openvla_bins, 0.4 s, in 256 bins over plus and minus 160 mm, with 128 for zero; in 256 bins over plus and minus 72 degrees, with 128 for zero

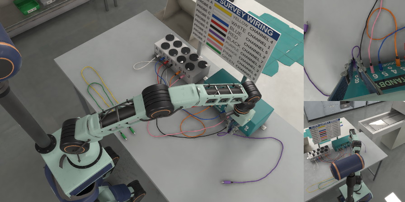R 355 126 1194, 2 55 83, -62 -65 44, 10. Base. Camera 1134, -2 -55 -84

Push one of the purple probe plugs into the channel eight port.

135 124 133 128 127 127 0 128 128 128
